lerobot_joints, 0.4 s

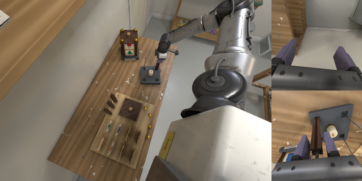R joints 50 93 -97 98 83 -43 -18, 269 -610 171, 0 0 -100, -45 90 0, 37. L joints 76 101 -103 122 77 -66 23, 279 518 287, 0 0 -100, 0 100 0, 94. Torso joints 617. Base. Head -62 68. Camera 186 -50 861, 17 -33 -93, -89 -46 0
{"right_j1.pos": 50.2, "right_j2.pos": 92.8, "right_j3.pos": -97.4, "right_j4.pos": 98.4, "right_j5.pos": 83.2, "right_j6.pos": -43.2, "right_j7.pos": -18.0, "right_grip.pos": 40, "left_j1.pos": 76.0, "left_j2.pos": 101.2, "left_j3.pos": -103.1, "left_j4.pos": 122.3, "left_j5.pos": 77.3, "left_j6.pos": -66.0, "left_j7.pos": 23.5, "left_grip.pos": 100, "t1.pos": 617.4, "forward.pos": 0.0, "left.pos": 0.0, "turn_left.pos": 0.0, "pan.pos": -62.3, "tilt.pos": 68.5}

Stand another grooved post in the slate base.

{"right_j1.pos": 51.0, "right_j2.pos": 94.6, "right_j3.pos": -96.1, "right_j4.pos": 100.4, "right_j5.pos": 83.3, "right_j6.pos": -45.3, "right_j7.pos": -20.0, "right_grip.pos": 52, "left_j1.pos": 75.9, "left_j2.pos": 101.2, "left_j3.pos": -103.1, "left_j4.pos": 122.3, "left_j5.pos": 77.2, "left_j6.pos": -65.9, "left_j7.pos": 23.6, "left_grip.pos": 100, "t1.pos": 617.6, "forward.pos": -0.1, "left.pos": -0.1, "turn_left.pos": 0.0, "pan.pos": -62.3, "tilt.pos": 68.5}
